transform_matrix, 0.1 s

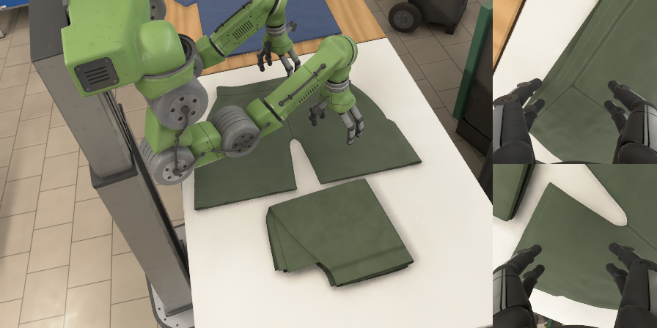R 478 -125 92, -1 0 -100, -48 88 0, 103, tips 18 -59 147, 18 60 147, -18 60 147, -18 -60 147. L 432 192 76, -1 0 -100, 48 -88 0, 101, tips 18 58 147, 18 -58 147, -18 -58 147, -18 58 147. Base. Camera 65 -993 1064, 11 65 -75, 94 -31 -13
right matrix: -0.878 -0.478 -0.009 0.478 -0.478 0.878 0.001 -0.125 0.007 0.005 -1.000 0.092; gripper: 0.103; thumb: 0.018 -0.059 0.147; index: 0.018 0.060 0.147; middle: -0.018 0.060 0.147; ring: -0.018 -0.060 0.147
left matrix: 0.879 0.476 -0.007 0.432 0.476 -0.880 -0.003 0.192 -0.008 -0.001 -1.000 0.076; gripper: 0.101; thumb: 0.018 0.058 0.147; index: 0.018 -0.058 0.147; middle: -0.018 -0.058 0.147; ring: -0.018 0.058 0.147
base: 0.000 0.000 0.000

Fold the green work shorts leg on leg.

right matrix: -0.798 -0.603 -0.001 0.507 -0.603 0.798 0.001 -0.145 0.000 0.002 -1.000 0.090; gripper: 0.096; thumb: 0.018 -0.058 0.147; index: 0.018 0.055 0.146; middle: -0.018 0.055 0.146; ring: -0.018 -0.055 0.146
left matrix: 0.800 0.601 0.001 0.459 0.601 -0.800 -0.002 0.193 -0.001 0.002 -1.000 0.076; gripper: 0.094; thumb: 0.018 0.054 0.146; index: 0.018 -0.055 0.146; middle: -0.018 -0.055 0.146; ring: -0.018 0.055 0.146
